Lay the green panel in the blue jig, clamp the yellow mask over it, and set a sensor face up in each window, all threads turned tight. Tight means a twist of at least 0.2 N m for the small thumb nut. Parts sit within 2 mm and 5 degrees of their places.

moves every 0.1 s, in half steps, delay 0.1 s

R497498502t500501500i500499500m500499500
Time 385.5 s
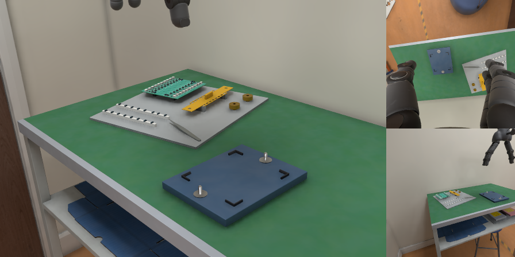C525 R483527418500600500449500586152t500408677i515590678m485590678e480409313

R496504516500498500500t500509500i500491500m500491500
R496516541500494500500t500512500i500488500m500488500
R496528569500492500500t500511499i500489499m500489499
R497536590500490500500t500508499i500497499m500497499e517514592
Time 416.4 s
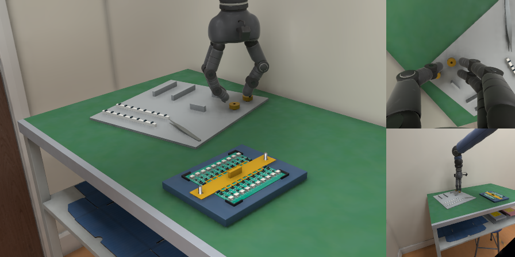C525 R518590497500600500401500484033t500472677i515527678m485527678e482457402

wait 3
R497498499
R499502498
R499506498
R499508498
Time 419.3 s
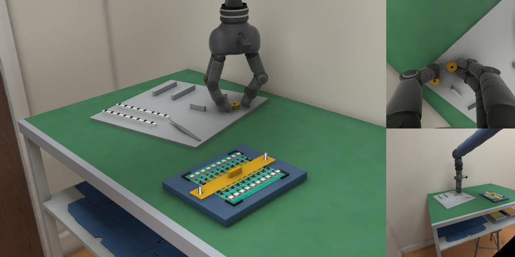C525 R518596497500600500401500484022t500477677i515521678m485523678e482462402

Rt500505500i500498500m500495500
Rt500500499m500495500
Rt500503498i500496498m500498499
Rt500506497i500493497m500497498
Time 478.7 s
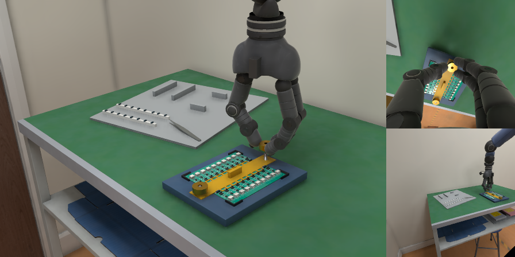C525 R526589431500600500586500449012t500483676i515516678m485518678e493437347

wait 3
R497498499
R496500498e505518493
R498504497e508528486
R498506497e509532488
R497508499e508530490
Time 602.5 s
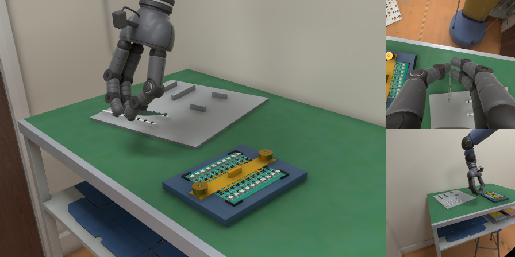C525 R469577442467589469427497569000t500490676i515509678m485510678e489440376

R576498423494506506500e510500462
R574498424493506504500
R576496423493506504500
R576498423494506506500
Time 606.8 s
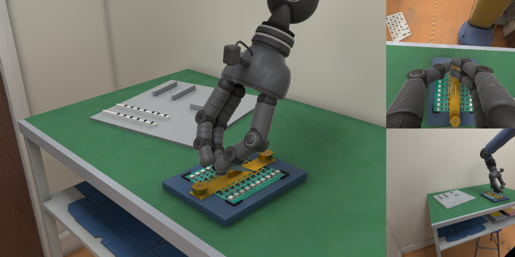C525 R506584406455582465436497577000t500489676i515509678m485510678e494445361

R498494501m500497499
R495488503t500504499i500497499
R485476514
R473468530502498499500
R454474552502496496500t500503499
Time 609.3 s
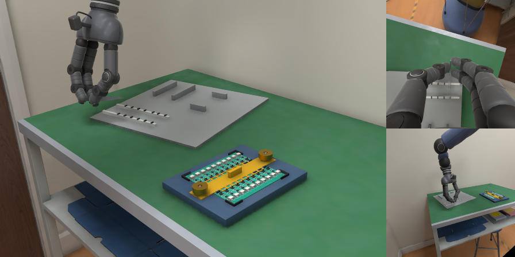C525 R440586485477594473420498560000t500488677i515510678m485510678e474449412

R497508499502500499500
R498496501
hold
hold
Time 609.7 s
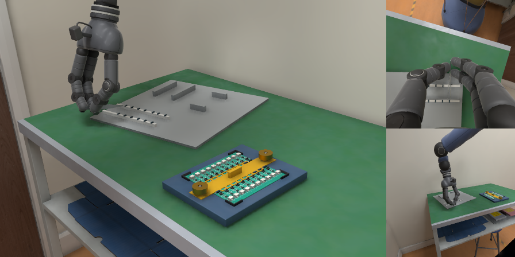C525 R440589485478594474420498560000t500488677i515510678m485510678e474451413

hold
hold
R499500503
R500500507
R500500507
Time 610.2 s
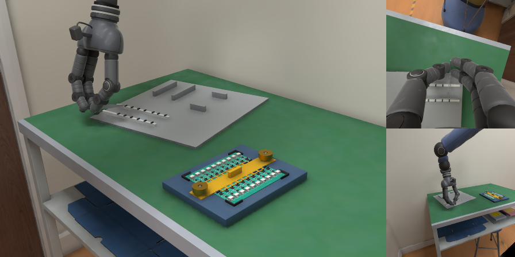C525 R440590485478594474420498560000t500488677i515510678m485510678e474451413

R499500505
R499502503
R498504501
hold
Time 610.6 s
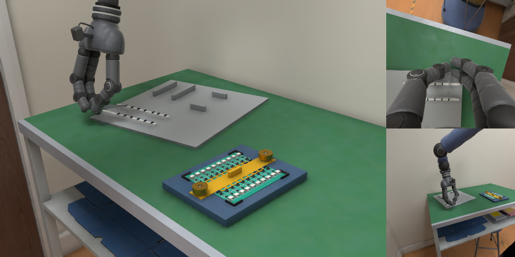C525 R441590486478594474420498560000t500488677i515510678m485510678e474452414

hold
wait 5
Rt500507497i500495498m500495498
Rt500512494i500491496m500491496
Rt500514493i500489495m500489495
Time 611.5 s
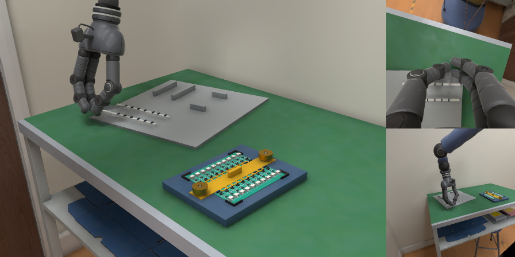C525 R440591486478594474420498560000t500489677i515510678m485510678e474452414

hold
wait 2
R498496501
hold
R498492501
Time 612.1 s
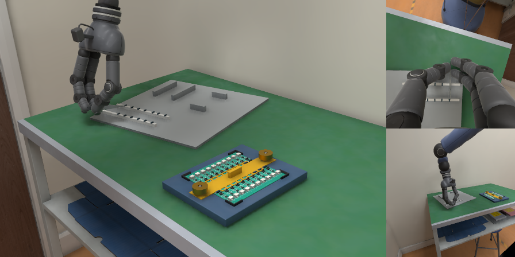C525 R441591486478594474420498560000t500490676i515509678m485510678e474452414

R497486499
R497466499
R501448495
R516436479498502501500
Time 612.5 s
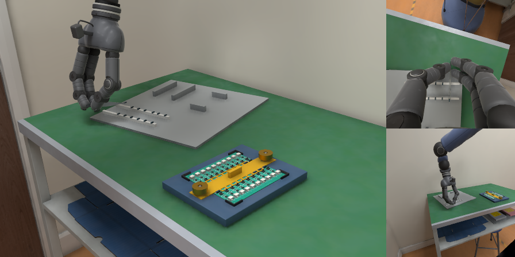C525 R441586486478594474420498560000t500490676i515509678m485510678e474448412

R533440458495504503500
R549458437493506504500e522470450
R558482425491508505500e526484445
R564496419492508507500e529498443
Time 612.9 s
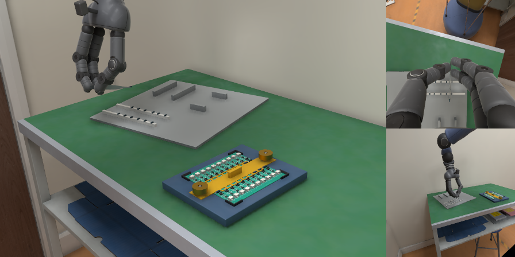C525 R447576478476593472422498562000t500490676i515509678m485510678e478442404

R565500420492506507500e528500444
R564498419491506505500e526502445
R562498420493506504500e523500447
R562498420494508506500e521498448
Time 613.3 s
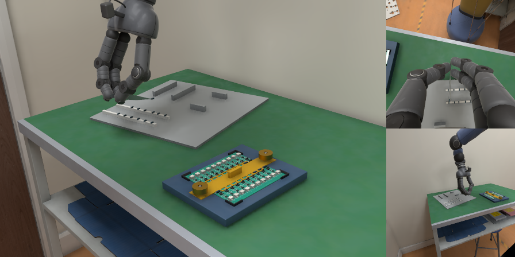C525 R462576459469590469425498567000t500490676i515509678m485510678e485441387

R562498420492508507500
R565498418491506505500
R564498419493506504500
R563496421493506504500e511500463
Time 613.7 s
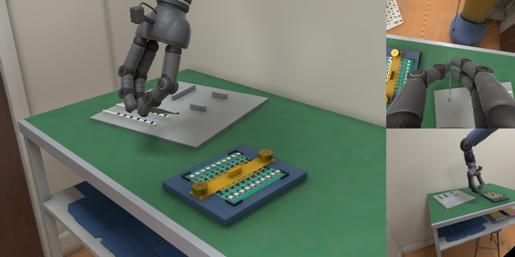C525 R474576443464587467429497570000t500490676i515509678m485510678e488440379

R564496419492506507500e509500467
R563498421492506507500e507502473
R562500420494508506500e508506474
R558504425493506504500e506508483
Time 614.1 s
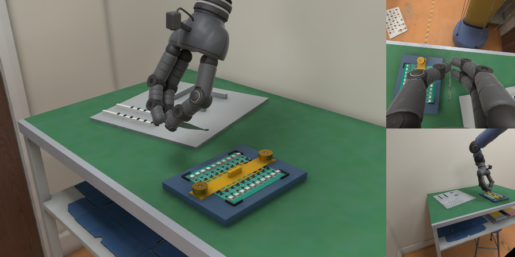C525 R488576426458584465432497574000t500490676i515509678m485510678e491440369

R553510432493506504500e505514493
R534520455
R517528478
R503520494
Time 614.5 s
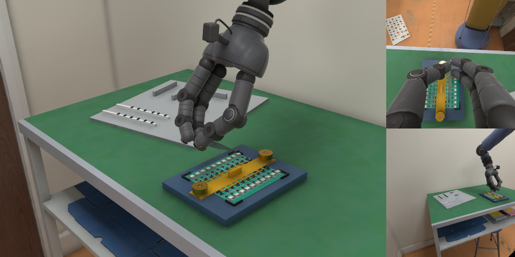C525 R499579413454581464436497577000t500490676i515509678m485510678e492441365

hold
hold
hold
hold
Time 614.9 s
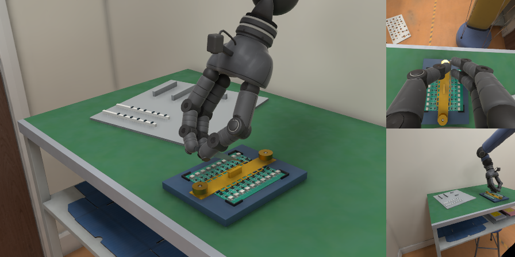C525 R500582412454581464436498577000t500490676i515509678m485510678e492443365

R498498501
hold
hold
hold
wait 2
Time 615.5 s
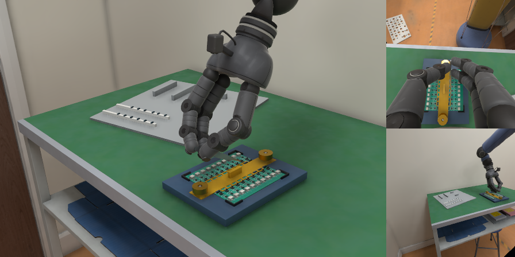C525 R500582412454581464436498577000t500490676i515509678m485510678e492443365

R496496500
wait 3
R497502499
R497506499
R496506500
R496502500
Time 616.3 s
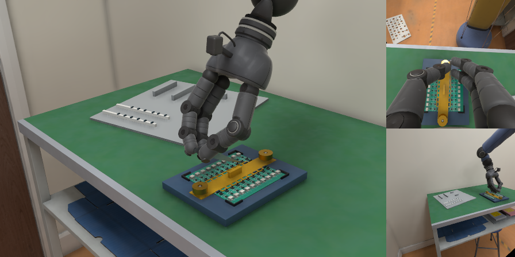C525 R500583411454581464436498577000t500490676i515509678m485510678e493444365

R496500500
hold
R498498501
R499498503
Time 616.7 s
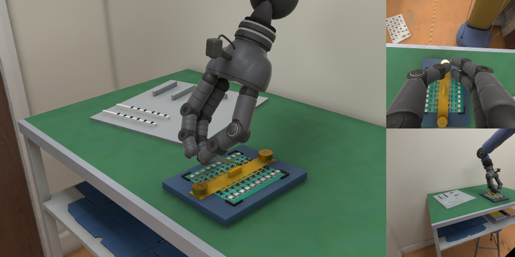C525 R500583412454581464436498577000t500490676i515509678m485510678e493444365

hold
R498496501
hold
hold
hold
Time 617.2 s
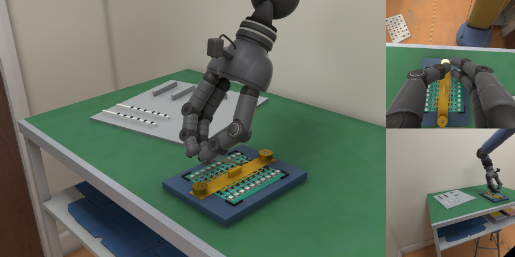C525 R500583412454581464436498577000t500490676i515509678m485510678e493444365

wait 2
Rt500510496i500491496m500491496
Rt500508497i500493497m500492497
Rt500506498i500494498m500493498
Rt500506498m500494498
Rt500505498i500495498m500495498
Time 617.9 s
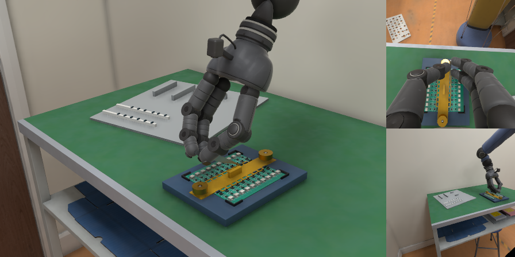C525 R500583412454581464436498577000t500489677i515509678m485510678e493444365

hold
Rt500505498m500496498
Ri500496498
hold
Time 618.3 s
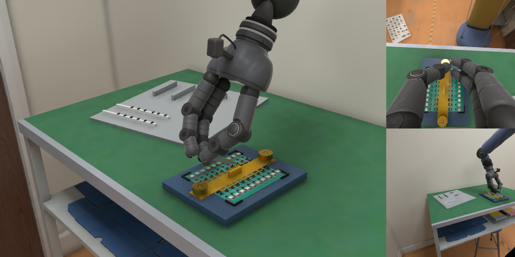C525 R500583412454581464436498577000t500489677i515509678m485510678e493444365

Rt500504498
hold
hold
R496494500i500497499
R495490503t500504499m500497499
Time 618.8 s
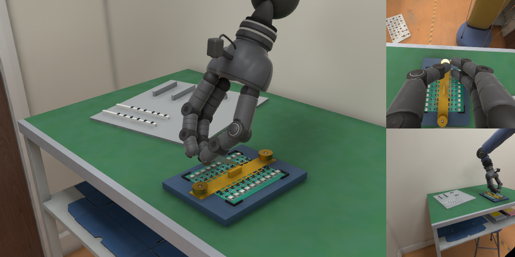C525 R500583412454581464436498577000t500489676i515509678m485510678e493444365

R486478513
R471470526501498497500
R450474545504496495500t500503499
R433484560506494494500
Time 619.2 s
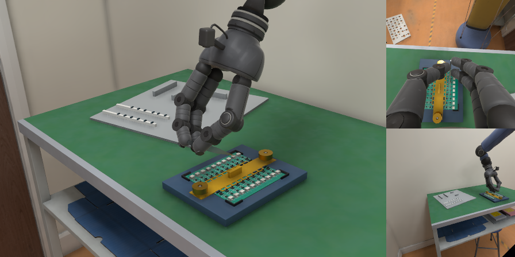C525 R495579417456583464435498576000t500489677i515510678m485510678e492441365

R425492569506492494500e494498525
R422496573508492493500e491498533
R421496574508492493500
R421498571508494493500
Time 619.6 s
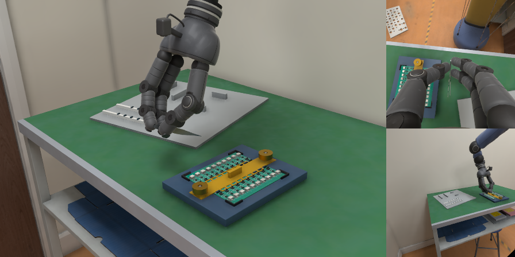C525 R479578432463586466430498571000t500488677i515510678m485510678e490440371

R421498571508494493500
R421498571508494493500e489504544
R421496574509492495500
R421496574509492495500
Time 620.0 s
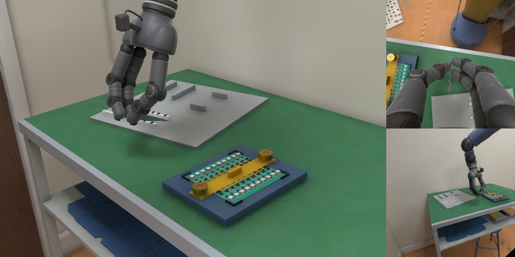C525 R465578445468589468427499568000t500488677i515510678m485510678e489441377

R422498573509494495500
R421498571508494493500e481508555
R421498571508492493500e475502561
R423502570509492495500e476508558
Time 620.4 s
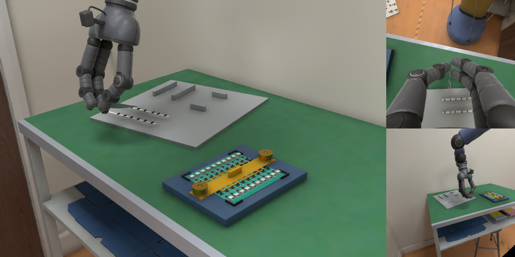C525 R448578462475592471423499563000t500488677i515510678m485510678e483442392

R433522560509494495500e482528552
R450542545509494495500e487536545
R473552525
R489546509
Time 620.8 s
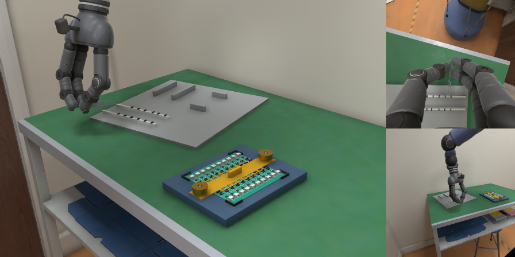C525 R437586472479594475420498560000t500488677i515510678m485510678e480447402

R497526499
hold
hold
hold
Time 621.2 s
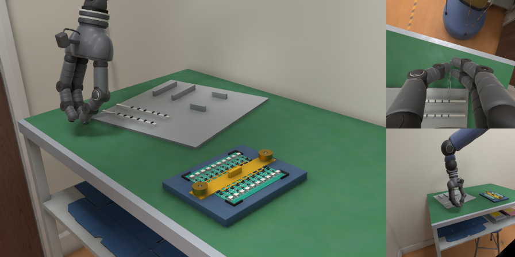C525 R437589472478594475420497560000t500488677i515510678m485510678e481450402

hold
hold
R498498501
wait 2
R499500505
R501502509
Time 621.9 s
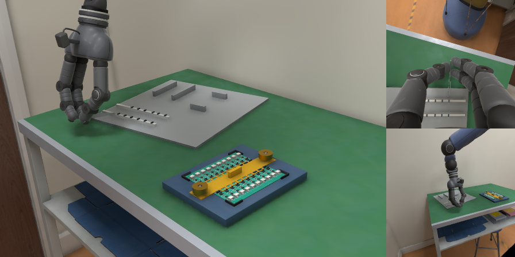C525 R437589472478594475420497560000t500488677i515510678m485510678e481450402

R501504509
R500502504
R499502503
R498502501
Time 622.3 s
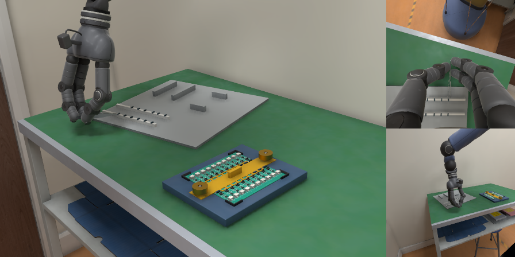C525 R438590474478594475420497560000t500488677i515510678m485510678e480451403

R498502501
hold
hold
hold
